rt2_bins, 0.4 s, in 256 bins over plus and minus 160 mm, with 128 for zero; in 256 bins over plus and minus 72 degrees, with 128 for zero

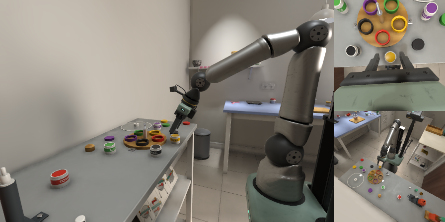R 445 21 69, 46 1 -89, 3 -100 0, 58. Base. Camera 228 657 288, 36 -91 -21, -93 -37 -1

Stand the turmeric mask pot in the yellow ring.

0 128 128 126 128 128 128 121 128 128 128
